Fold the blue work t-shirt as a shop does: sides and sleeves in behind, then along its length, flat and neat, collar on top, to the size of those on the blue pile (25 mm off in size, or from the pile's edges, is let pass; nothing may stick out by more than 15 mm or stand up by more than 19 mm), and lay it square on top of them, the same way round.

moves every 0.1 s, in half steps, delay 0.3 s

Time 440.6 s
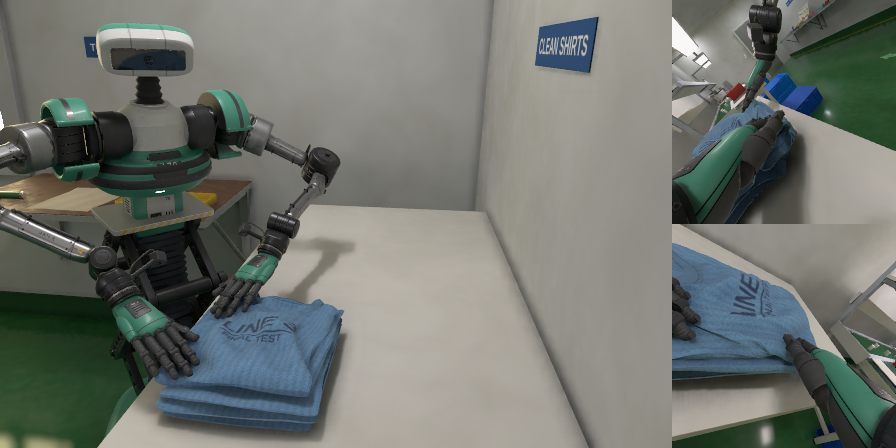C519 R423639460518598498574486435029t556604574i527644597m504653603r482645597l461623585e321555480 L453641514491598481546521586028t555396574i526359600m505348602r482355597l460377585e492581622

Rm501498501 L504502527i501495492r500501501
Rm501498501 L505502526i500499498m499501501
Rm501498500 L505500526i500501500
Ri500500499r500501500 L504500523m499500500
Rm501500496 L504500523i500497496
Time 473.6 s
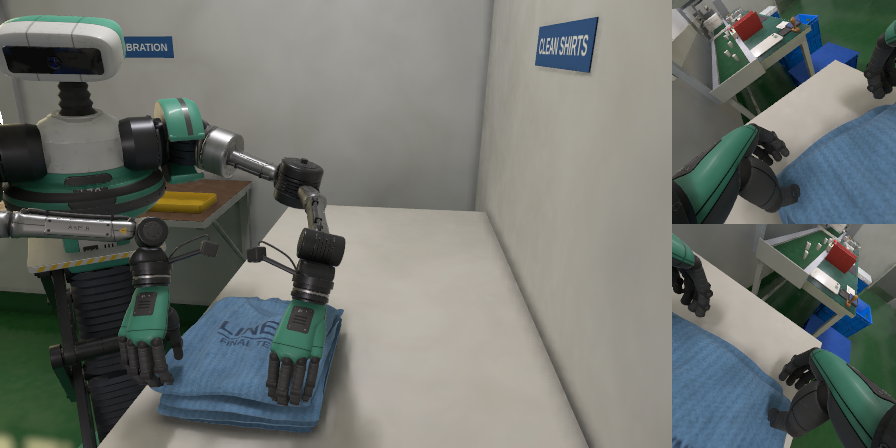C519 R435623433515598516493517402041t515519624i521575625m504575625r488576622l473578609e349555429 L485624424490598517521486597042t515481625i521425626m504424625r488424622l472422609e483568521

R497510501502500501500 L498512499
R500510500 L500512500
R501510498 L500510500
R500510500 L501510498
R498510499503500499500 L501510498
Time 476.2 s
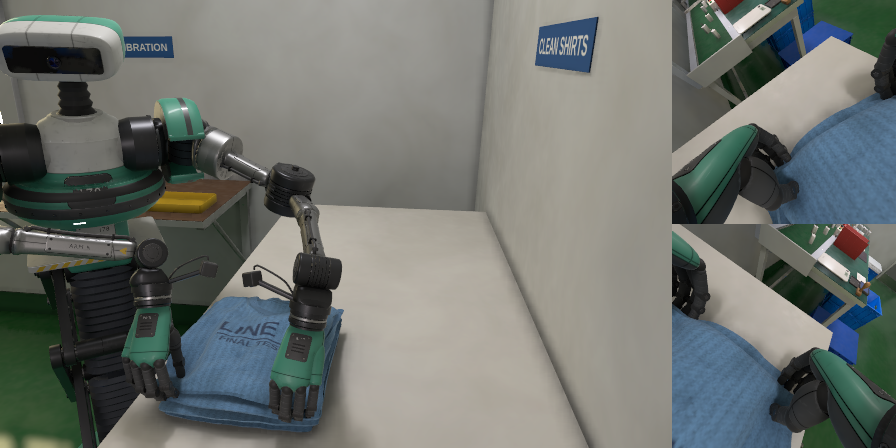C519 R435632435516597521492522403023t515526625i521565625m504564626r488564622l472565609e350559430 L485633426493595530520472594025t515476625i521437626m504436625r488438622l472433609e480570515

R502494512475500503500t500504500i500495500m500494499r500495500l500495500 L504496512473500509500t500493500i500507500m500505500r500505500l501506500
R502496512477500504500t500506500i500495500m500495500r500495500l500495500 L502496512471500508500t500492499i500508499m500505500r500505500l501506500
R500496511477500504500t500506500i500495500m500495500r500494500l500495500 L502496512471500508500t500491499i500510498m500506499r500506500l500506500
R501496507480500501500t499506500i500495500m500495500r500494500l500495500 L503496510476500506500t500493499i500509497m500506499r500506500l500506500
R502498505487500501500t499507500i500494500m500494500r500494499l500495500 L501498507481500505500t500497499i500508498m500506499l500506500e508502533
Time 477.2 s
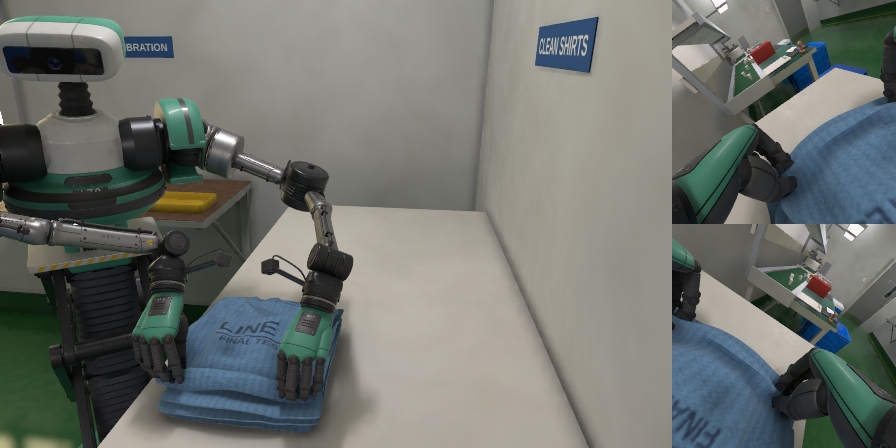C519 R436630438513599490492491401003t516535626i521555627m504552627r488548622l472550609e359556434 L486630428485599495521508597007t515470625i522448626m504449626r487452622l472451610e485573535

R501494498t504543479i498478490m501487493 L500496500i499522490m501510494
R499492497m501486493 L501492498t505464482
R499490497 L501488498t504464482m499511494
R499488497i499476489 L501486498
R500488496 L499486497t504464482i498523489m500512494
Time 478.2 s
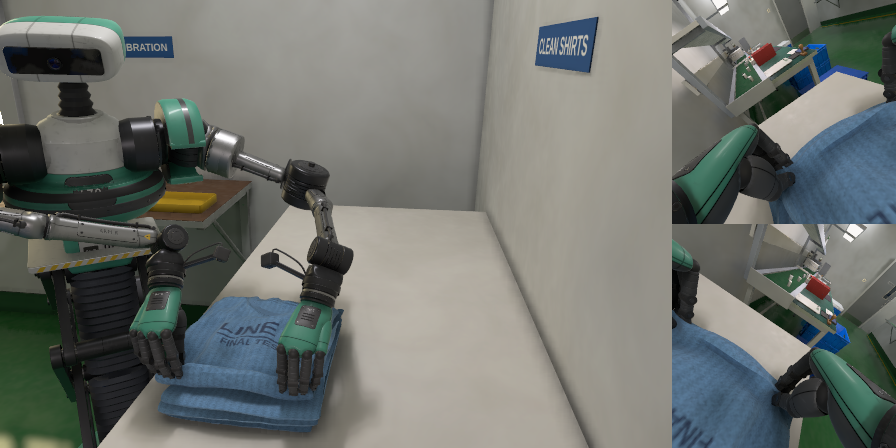C519 R436626437513599490492491401001t517538626i522555627m507553627r487547622l473549609e358554433 L485627428484599495521508597001t515464624i521448626m501448626r487452622l472452610e486572535

Lt504463482
Lm500513493
hold
hold
hold
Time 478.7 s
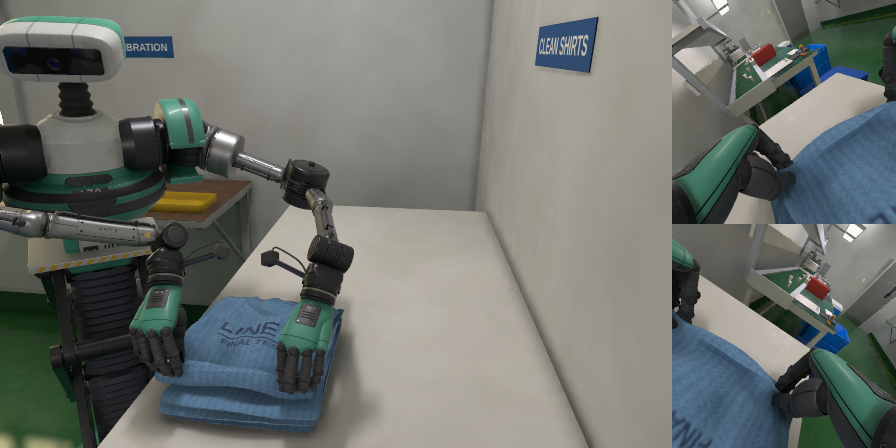C519 R436626437513599490492491401001t517538626i522555627m507553627r487547622l473549609e358554433 L485626428484599495521508597001t516464625i521448626m506448627r487452622l472452610e486572535

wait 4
R500494500 L500494500
R501488498 L500488500
R501484496 L501484498
R501484496 L503482499498500499500
R501484496 L503482497
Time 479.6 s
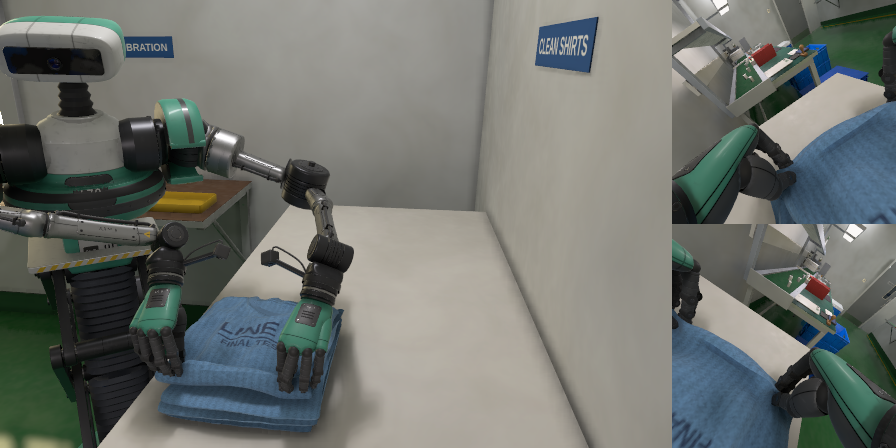C519 R436625437513599490492491401001t517538626i522555627m507553627r487547622l473549609e358554433 L485625427484599495521508597001t517464625i521448626m509448626r487452622l472452610e486571535

R504484495500498500500 L503482497
R504484495 L501484496
R503486493 L501488496
R503490493 L502492494
R503496493502500501500 L503496493502498501500
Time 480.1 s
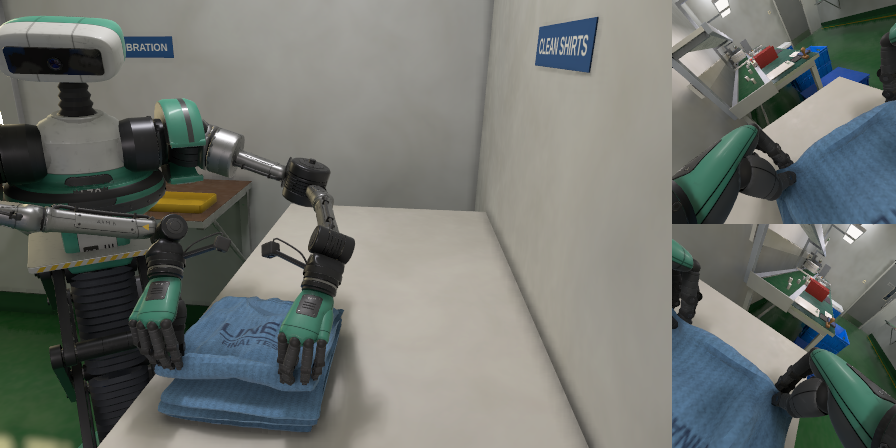C519 R437621436513599490493491401001t517538626i522555627m507553627r487547622l473549609e358552433 L486621427485599494521509597001t517464625i521448626m509448626r487452622l472452610e486570535

R502502490506500500500 L503500493505498498500
R501506486509500499500 L502506490510500497500
R501512486512500498500 L501512487512500498500
R503516486512500498500 L503518488512500496500
R501516487512500498500e493504497 L502518490510500496500
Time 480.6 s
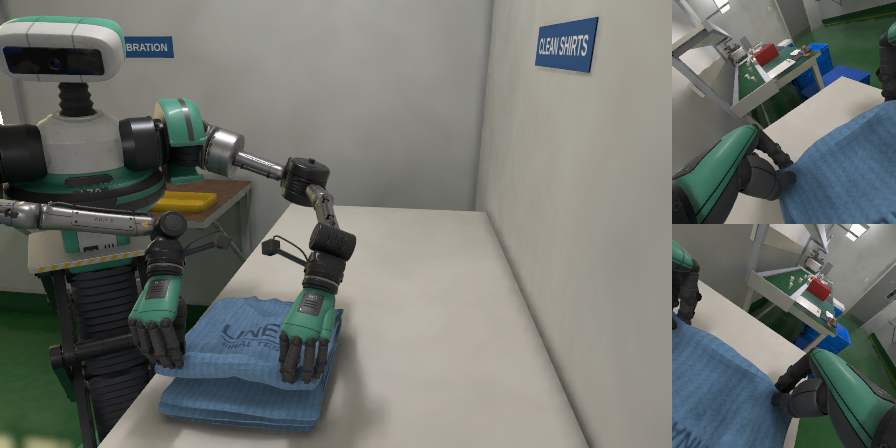C519 R438620434513599494493495400001t517538626i522555627m507553627r487547622l473549609e356552432 L487621425485599498521505598001t517464625i521448626m509448626r487452622l472452610e486570531

R501516492512500498500 L501516492510500497500
R500514494509500499500 L502514494509500499500
R500514496507500499500 L499514497507500499500
R500512496507500499500 L501512496505500498500
R500512496506500500500 L499510497505500498500
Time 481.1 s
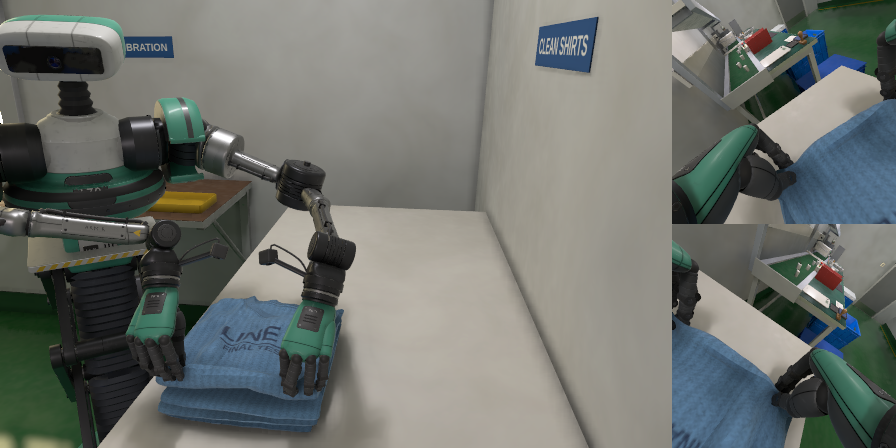C519 R438624431514599504493505400001t517538626i522554627m507553627r487547622l473549609e354554431 L488625423487599508521495598001t517464625i521448626m509448626r487452622l472452610e483570524

R499510497504500500500 L501508498505500498500
R501506498504500500500 L501506498
R500504500 L500504500503500499500
L500502500
L500500500
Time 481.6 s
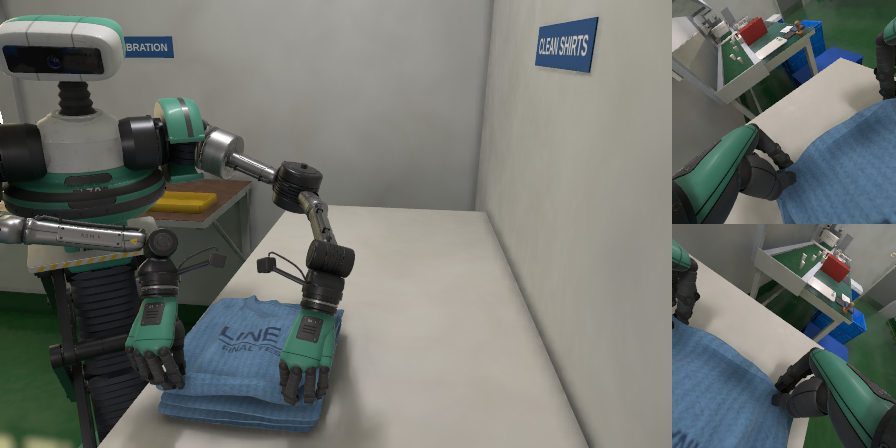C519 R438627430515599509493510401001t517538626i522554627m507553627r487547622l473549609e353556431 L488628423489599512520491597001t517464625i521448626m509448626r487452622l472452610e482570521

hold
hold
R500502496507500499500t503540479l500501500 L500504496507502499500t503464483i498522490m496512494l500499500
R499506491516500498500t501527487i498488494m497494495r499507501l498507501 L499506491516502498500t501475490i499512495m496504497r500493500l498493501
R498508488522500498500t499499497i499508499m498511499r499520502l497520502 L496508488521502496500t499500498i500492500m496487500r499481501l497480502
R498508488524500499500t498481499i500521499m498522499r500531501l499526500 L496510488524500494500t499518500i500476500m499478501r499474500l499474500
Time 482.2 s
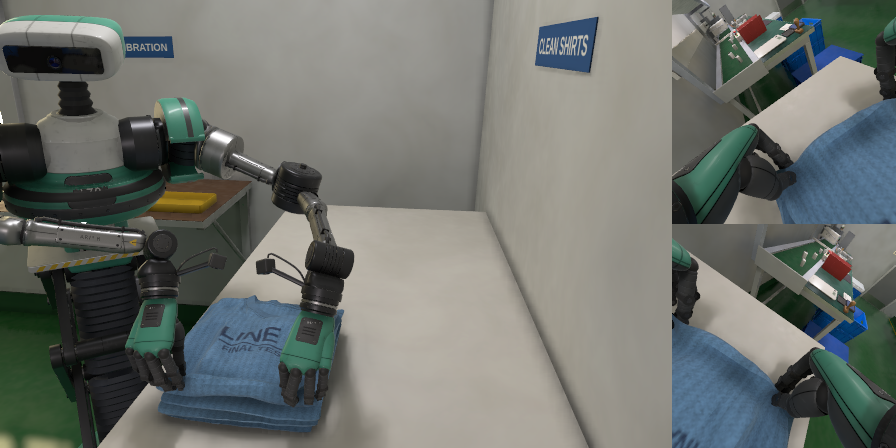C519 R438627430515598511493512401001t517538626i522554627m507553627r487547622l473549609e353556431 L488628423489598514521488597001t516464625i521448626m508448626r487452622l472451610e482570520

R498510488524500499500t499476499m499520499r500521500 L497510490524500494500t499522500i499477499m499477499r501481500l502480499
R499510491522500498500t499477500i500517500m499515499r501508498 L497508490522500494500t499523500i499482498r502492499
R499508493t500490499i500507499r501504498l502507499 L499508493t500515499i500493499r501493499l502493499
R498506495t500498500i500503500r501503499 L498506495t500510499m500499500r500495499
R500502496498500499500l501503500 L499502497497500501500t500499500
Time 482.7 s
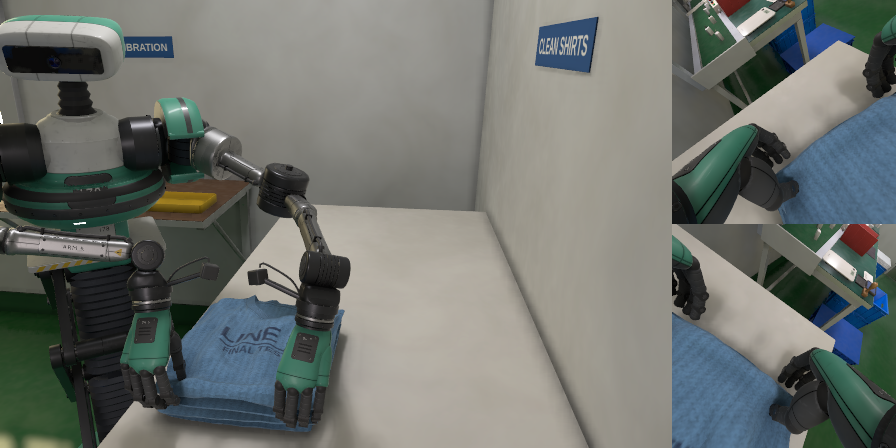C519 R438630428516594531493532406042t515518624i521575626m504575625r487575623l471576610e349560429 L487631421493594534520468593044t515483624i521424625m504424626r488427622l472424610e474567505

R501500496496502500500 L498500495496500500500t500495501
R500500494496502500500 L498500495496500500500t500494501
R499500493496500500500 L499502493t500496500
R499500493496500500500 L500500494496500500500t500497500
R500498496494500500500 L498498495493500501500t500497500
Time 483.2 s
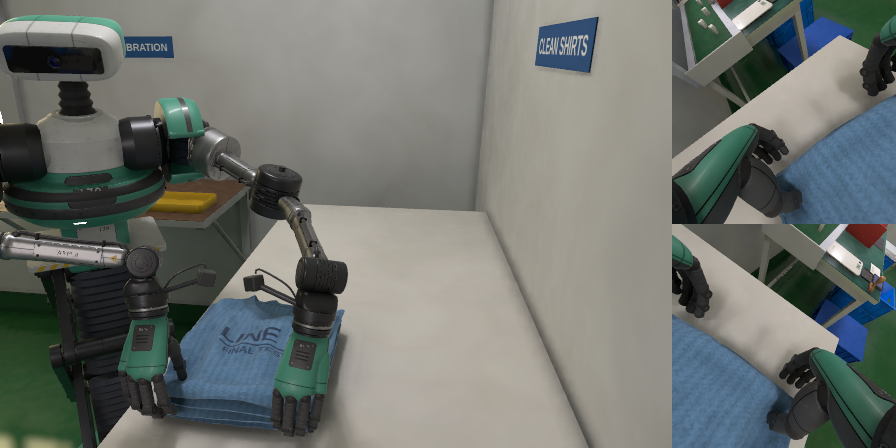C519 R438631427516594530492532406048t515515624i521578626m504578625r488578622l473580609e348560429 L487631419493594534520468593049t515487624i521422625m504422626r488422622l473420609e473568504

R500498496494500500500 L499500497493500501500
R500498496493500501500 L499500497493500501500t499498500
R499498497493500501500 L499498497493500501500t499498500
R500496500494500500500 L499496497495500502500
R500490500496500500500e503486499 L500488500495500502500
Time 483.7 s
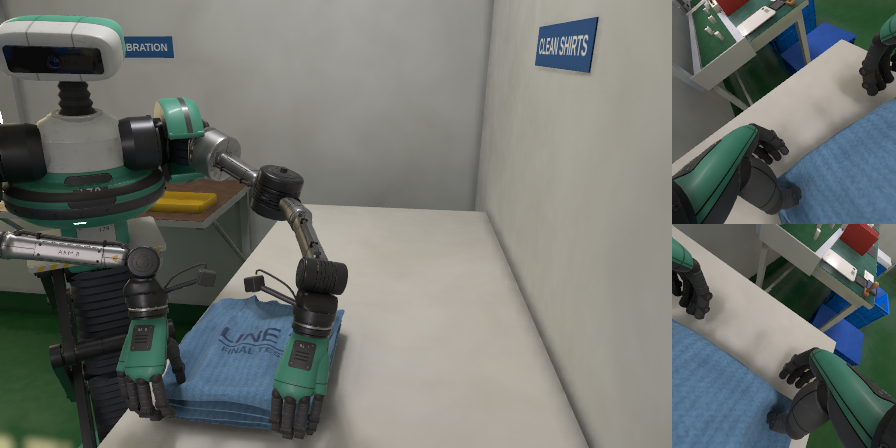C519 R438631425516595526493527404048t515515624i521578626m504578625r488578622l473580609e349560429 L487632418492595529521473594047t515484624i521422625m504423626r488422622l473420609e473568505

R500482500496500500500 L500480500
R499474502496500500500 L501474503496500500500
R499468502496500500500 L499468502495500502500
R499462504493500501500 L500460504493500501500t500501500
R500458506493500501500 L500456506493500501500e521482523
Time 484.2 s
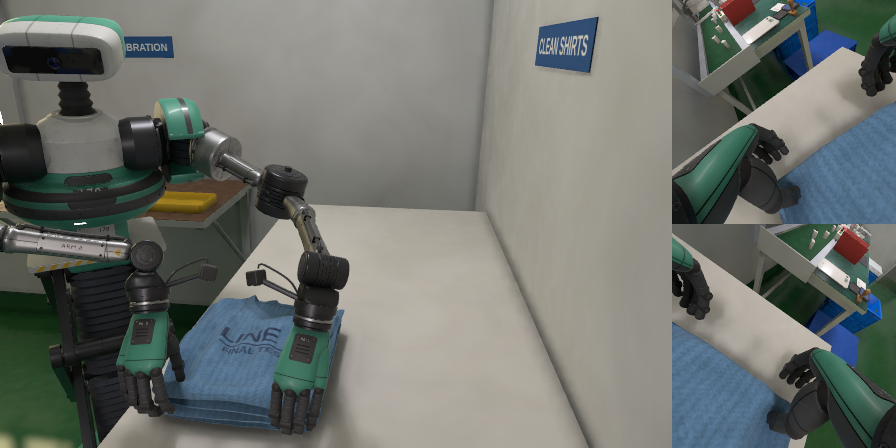C519 R438627425516597521492522403048t515515624i521578626m504578625r488578622l473580609e349557429 L486628417491596525521477595046t515483624i521422625m504423626r488422622l473420609e476568508

R500456511493500501500 L502454512493500501500
R500454515493500501500 L500454515493500501500
R501454518494500500500 L501452520492500503500
R500456522494498500500e504472501 L502454522492500503500
R499460523491500501500 L501458524493500501500
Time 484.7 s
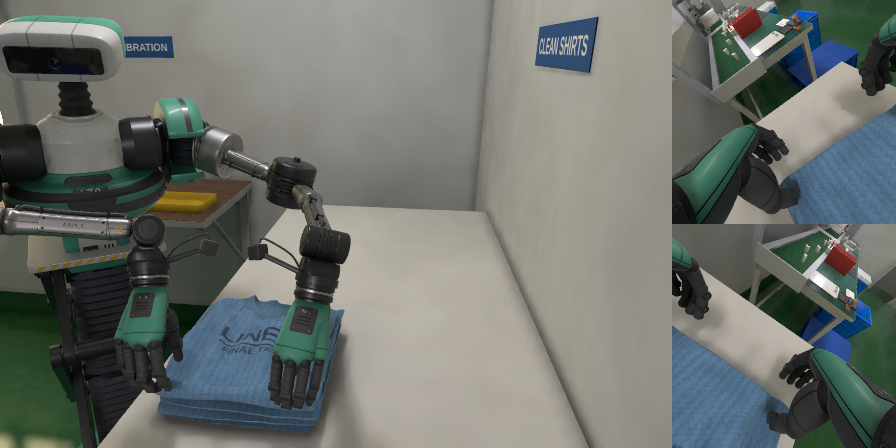C519 R438617427515598515492516402047t515515624i521578626m504578625r488578622l473580609e350552429 L487617419490598518521484596046t515484624i521422625m504423626r488422622l473420609e481565515

R500464526493500501500 L500464526495500502500
R502470527493500501500 L502470527495500502500
R501474524 L503474525495500502500
R500478522496500500500 L500478522495500502500
R500484517 L499484519
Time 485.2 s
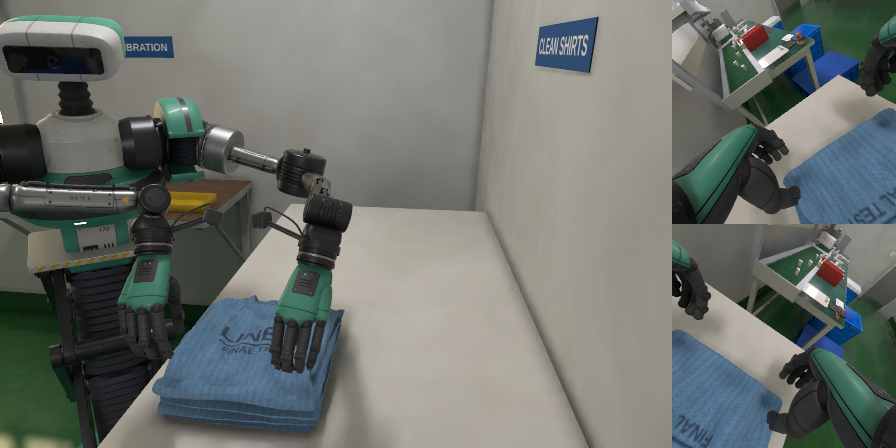C519 R438607433515599508492510401047t515515624i521578626m504578625r488578622l473580609e351546430 L487607425489599512521490597046t515484624i521422625m504423626r488422622l473420609e486562525

R500492511497500501500
hold
R500500500 L500500500
hold
hold
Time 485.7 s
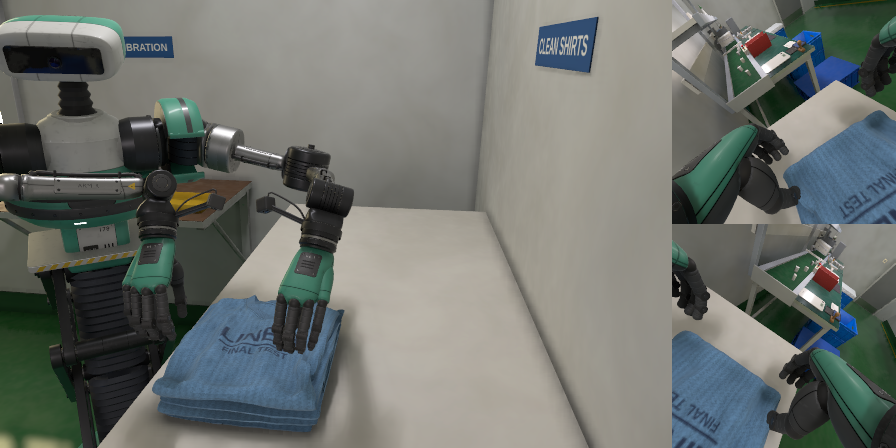C519 R438604436514599506492507401047t515515624i521578626m504578625r488578622l473580609e353544431 L487604429488599510521493597046t515484624i521422625m504423626r488422622l473420609e487562530

hold
B498501500
B492506500
B483512500
B475518500
B468523500
